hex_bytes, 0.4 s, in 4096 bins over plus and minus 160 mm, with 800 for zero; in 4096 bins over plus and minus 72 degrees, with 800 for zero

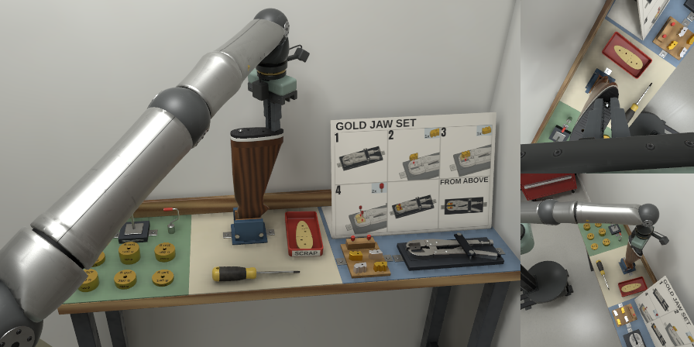R 24 509 1078, 3 100 5, 67 2 -74, 8. Camera 821, -1 51 86, 100 1 0

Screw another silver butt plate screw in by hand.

7FF7FF8038017FCC1CF3E
